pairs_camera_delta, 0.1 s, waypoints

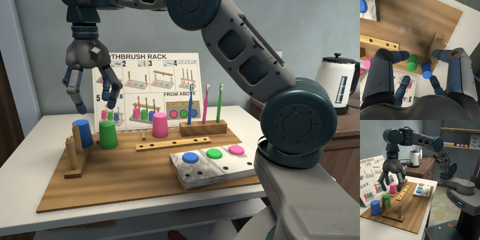R -230 -51 613, -2 92 40, -97 -12 23, 80, tips 0 -47 158, 52 0 158, 0 52 158, -52 0 158. Base. Camera 1147, 3 -92 -40

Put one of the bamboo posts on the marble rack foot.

position x=-42 y=+29 z=+8 rotation rx=-0.1 ry=+10.8 rz=+5.2 grip=-22 thumb thumb_x=+0 thumb_y=+13 thumb_z=+0 index index_x=-12 index_y=+0 index_z=+0 middle middle_x=+0 middle_y=-12 middle_z=+0 ring ring_x=+12 ring_y=+0 ring_z=+0 | base forward=+0 left=+0 turn_left=+0.0
